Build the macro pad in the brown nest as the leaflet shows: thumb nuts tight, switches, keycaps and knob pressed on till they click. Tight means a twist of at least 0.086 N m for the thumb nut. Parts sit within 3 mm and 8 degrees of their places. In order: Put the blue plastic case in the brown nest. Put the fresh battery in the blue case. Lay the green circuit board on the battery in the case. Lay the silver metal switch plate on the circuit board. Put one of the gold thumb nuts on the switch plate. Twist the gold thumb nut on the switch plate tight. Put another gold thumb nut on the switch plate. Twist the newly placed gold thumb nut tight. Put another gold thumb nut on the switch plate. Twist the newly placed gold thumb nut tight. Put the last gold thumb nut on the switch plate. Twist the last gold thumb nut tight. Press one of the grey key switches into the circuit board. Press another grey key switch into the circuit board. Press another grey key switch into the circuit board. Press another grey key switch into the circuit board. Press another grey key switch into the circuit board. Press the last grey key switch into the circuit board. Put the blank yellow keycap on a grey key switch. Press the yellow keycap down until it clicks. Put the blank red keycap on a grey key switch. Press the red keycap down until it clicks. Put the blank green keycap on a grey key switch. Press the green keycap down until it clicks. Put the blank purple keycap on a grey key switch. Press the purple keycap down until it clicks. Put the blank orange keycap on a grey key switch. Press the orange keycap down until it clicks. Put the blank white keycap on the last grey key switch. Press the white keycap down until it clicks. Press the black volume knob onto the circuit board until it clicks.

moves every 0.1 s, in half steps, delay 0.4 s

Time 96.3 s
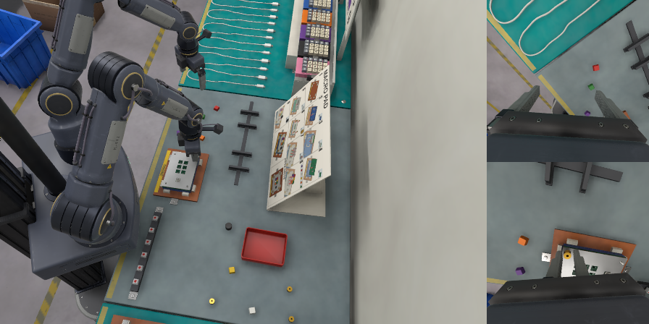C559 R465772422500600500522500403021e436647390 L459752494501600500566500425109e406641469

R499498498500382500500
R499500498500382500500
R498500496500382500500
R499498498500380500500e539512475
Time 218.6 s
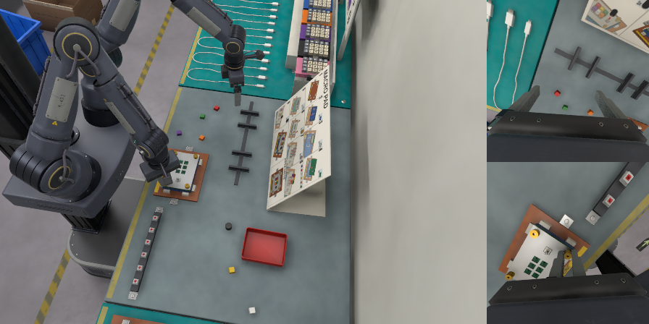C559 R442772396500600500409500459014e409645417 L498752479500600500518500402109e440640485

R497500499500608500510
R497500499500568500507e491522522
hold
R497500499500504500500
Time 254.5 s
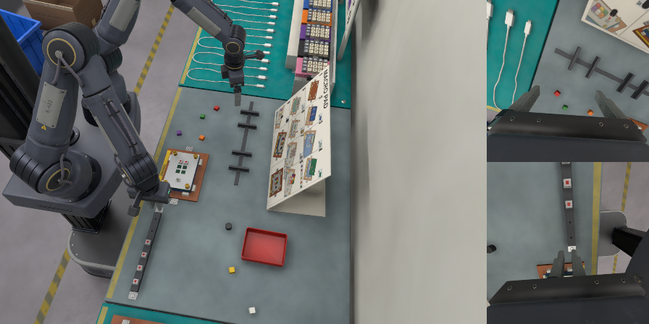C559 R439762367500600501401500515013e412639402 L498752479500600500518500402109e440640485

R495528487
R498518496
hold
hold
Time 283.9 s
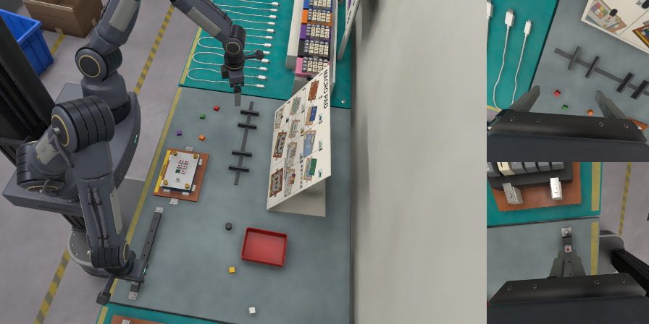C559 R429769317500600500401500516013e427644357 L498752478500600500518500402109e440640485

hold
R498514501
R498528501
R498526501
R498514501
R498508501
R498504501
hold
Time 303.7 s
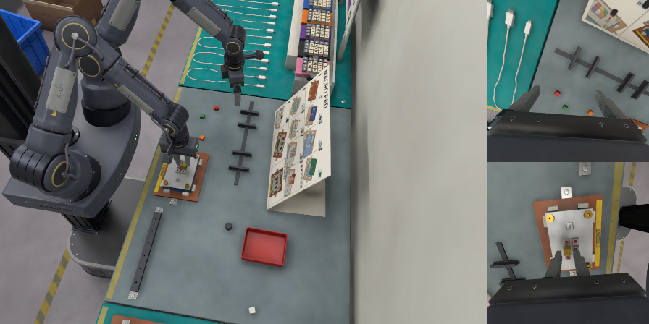C559 R456766412500600500401500516021e401655433 L498752479500600500518500402109e440640485

R499510498
R497512499
R497512499
R497512499
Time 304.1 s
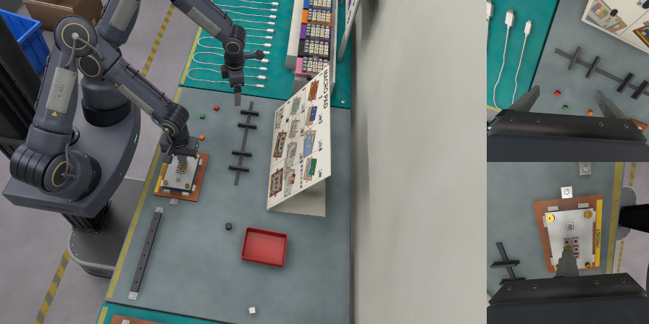C559 R456766412500600500401500516000e401655433 L498752479500600500518500402109e440640485

R499514498
R499514498
hold
hold
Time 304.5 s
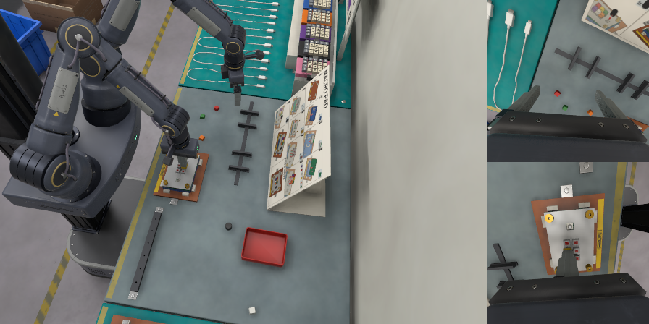C559 R456768412500600500401500516000e403656433 L498752479500600500518500402109e440640485

R498480496500498500500 L463518508500520500460
R501450488500496500530e475478490 L430538516500538500460
R503440458500484500500e490466471 L418552520502544499460
R506458425500472500500e521462453 L430556516502538499460
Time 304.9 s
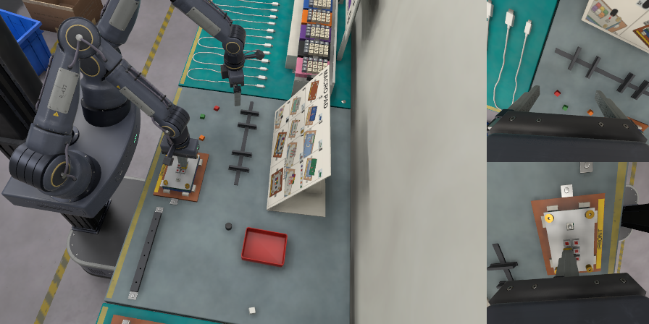C559 R456769412500600500401500516000e403656433 L498752479500600500518500402109e440640485

R515476402500464500500e543464440 L454558508501524502460
R516488400500462500500e551470433 L480550501501510502460
R516490400500462500500e549474430 L491534500500504500460
R514490396500460500500e548478426 L496520500
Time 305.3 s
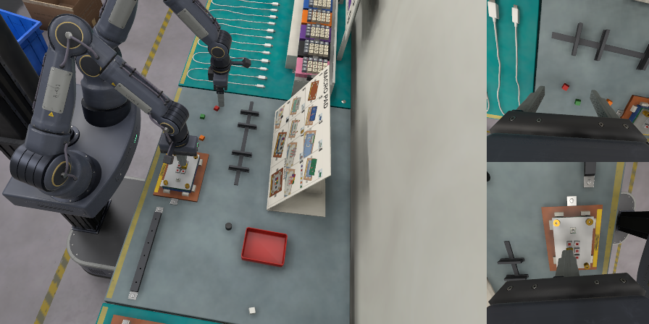C559 R457760406500600500400500508006e401652430 L485761482501600500492500400083e437640489

R513490394499460498500e544482424
R512490397500460500500e541484423
R515490398500460500500e539488422
R516492395499460498500
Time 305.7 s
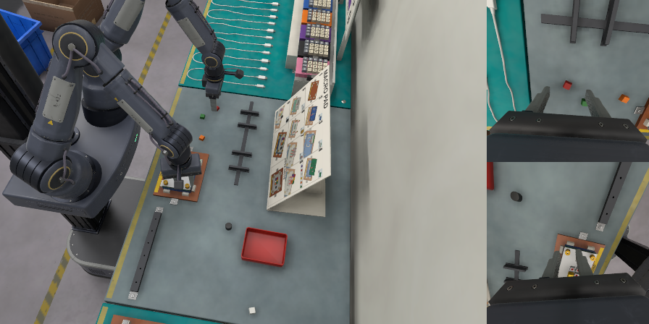C559 R461757384500600500402500479030e411645415 L480771483500600500484500401069e442643490

R514492396499460498500
R514490401498462501500
R514490401498462501500
R514490401500462500500
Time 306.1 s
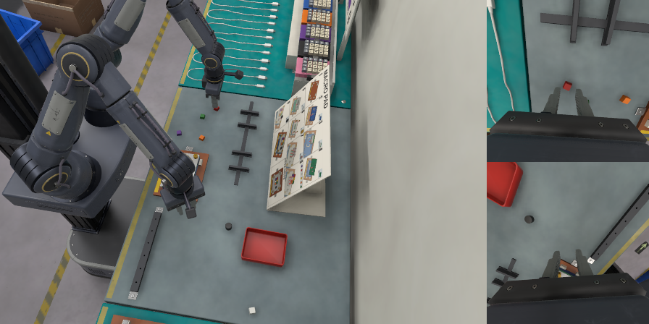C559 R465755362500600501413500451030e420641398 L480771483500600500484500401029e443644490

R513492403500464500500e519512432
R512492413499466498500e518516443
R508494433499474498500
R505494457500484500500
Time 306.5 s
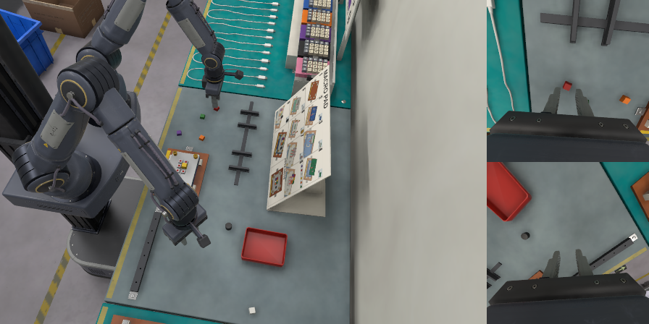C559 R468753339499600500431500427030e425641380 L480771483500600500484500401029e443644490

R502496479500492500500
hold
hold
hold
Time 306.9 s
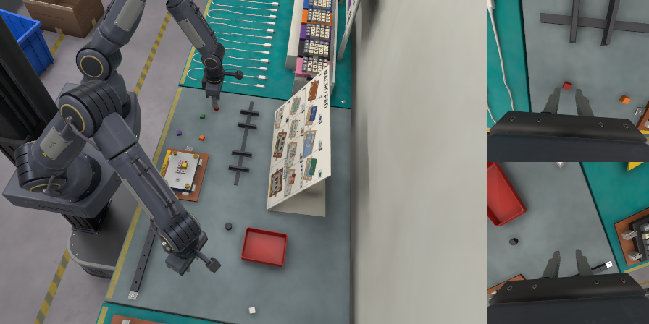C559 R471752322500600500449500414030e428643367 L480771483500600500484500401029e443644490

hold
hold
hold
R496500502 L499500498
hold
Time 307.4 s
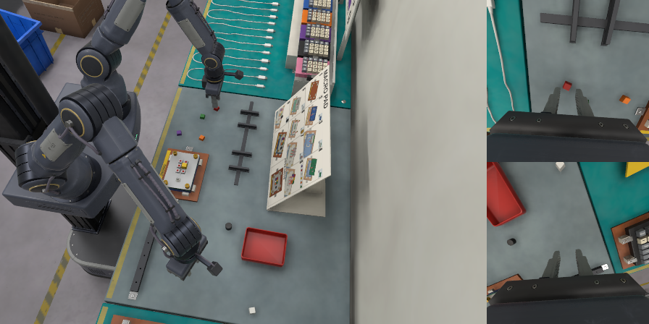C559 R471752321500600500451500413030e429644365 L480771483500600500484500401029e443644490

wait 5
L496504502500538500496
L496512502500570500500
L497526504500554500496
L498534501500520500500
L498530501
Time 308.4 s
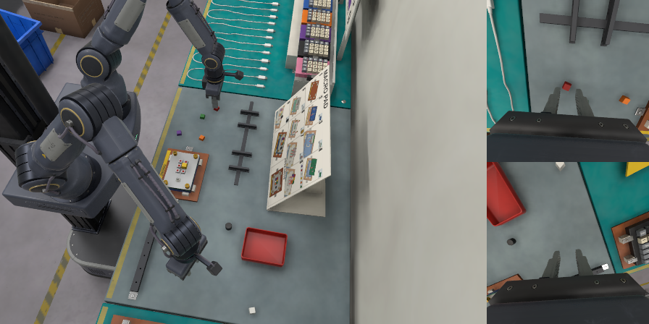C559 R471752321500600500451500413030e429644365 L481772483500600500484500401029e443644489

L497522499
L498512501
L498506501500500500496
hold
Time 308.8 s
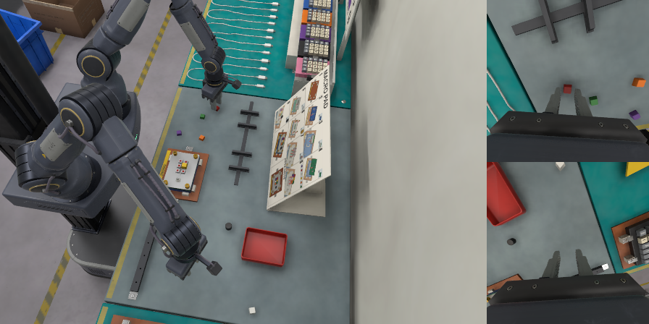C559 R471752321500600500451500413030e429644365 L480777483500600500450500413025e446648492

L497500499499500498496
hold
hold
L500498500500500500496
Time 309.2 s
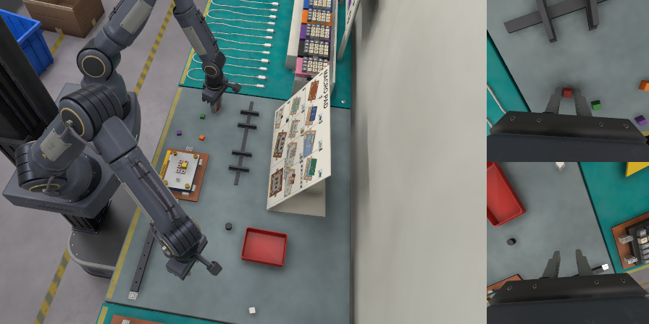C559 R471752321500600500451500413030e429644365 L480780483500600500450500413025e449650492

hold
L498498501500500500496
hold
hold
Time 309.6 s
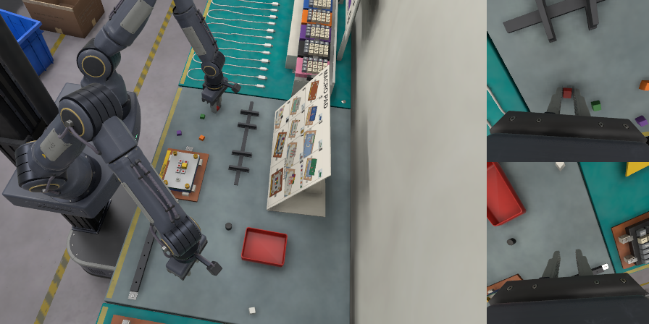C559 R471752321500600500451500413030e429644365 L480780483500600500450500413021e449650492

hold
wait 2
L497498499500500500496
hold
L497500499500500500496
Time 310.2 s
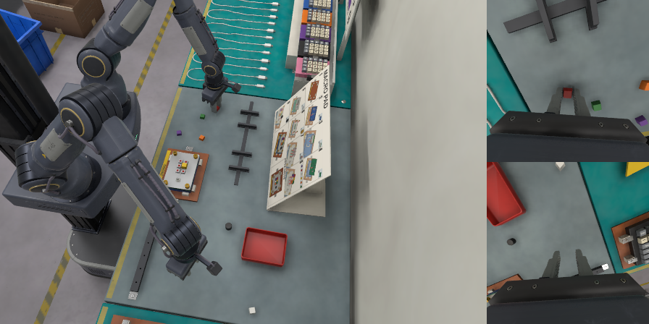C559 R471752321500600500451500413030e429644365 L480780483500600500450500413021e449650492

L499502498500500500505
hold
hold
L497466499
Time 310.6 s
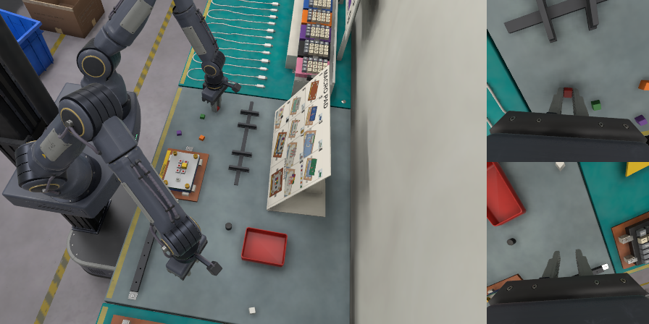C559 R471752321500600500451500413030e429644365 L480780483500600500450500413017e449650492

L498430496
L494416488500506500500
L488420472500516500500
L477450442501532502500
L468480411501546502500
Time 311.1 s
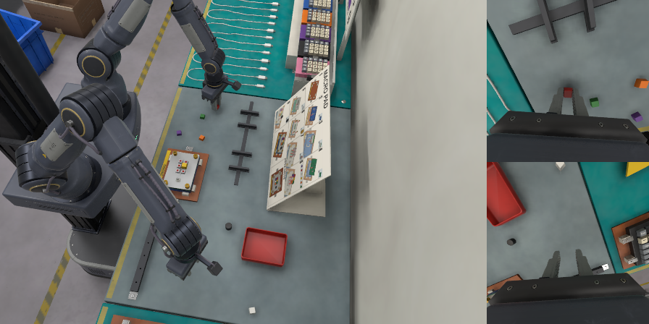C559 R471752321500600500451500413030e429644365 L480775483500600500450500413017e447648493

L463496398500552500500
L463498398499552498500
R498498501 L461500394500554500500
L461500394500554500500
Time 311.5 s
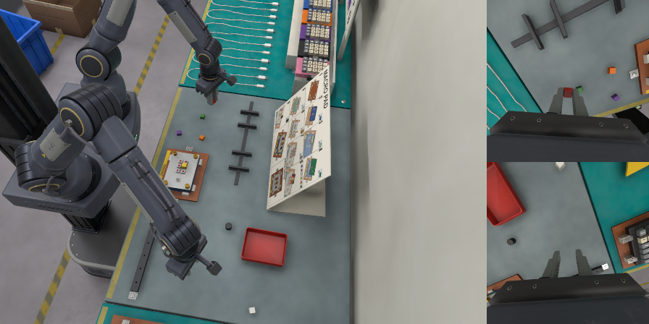C559 R471752321500600500451500413030e429644365 L477762474500600500436500423017e435639492

L462500396498556501500
L461498398498554501500
L462498396500554500500
L465500401500550500500
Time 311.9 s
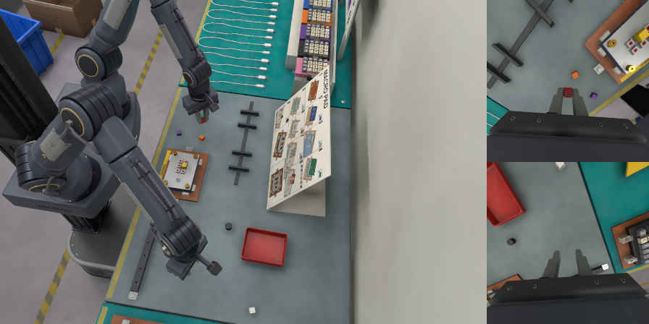C559 R471752321500600500451500413030e429644365 L469762451500600501411500455017e437638483

L468504415498544501500
L473510435498536501500
L485514463499520498500
L494514485499508498500
